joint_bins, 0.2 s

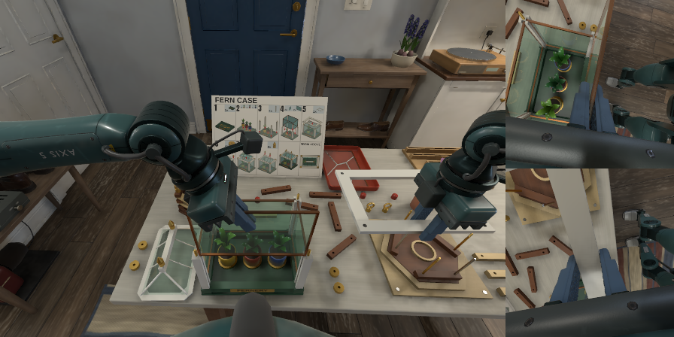R joints 104 75 -110 119 -90 83 -46, 375 -331 245, -1 0 -100, -100 0 1, 26. L joints 87 39 -86 124 -89 64 -6, 352 8 296, 0 -49 -87, -100 0 -1, 4. Torso joints 500. Base. Head 0 42. Camera 114 0 634, 74 0 -67, 0 -100 0

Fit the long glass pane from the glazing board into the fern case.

128 128 128 128 128 128 128 41 126 129 127 129 125 127 128 4 128 128 128 128 128 128
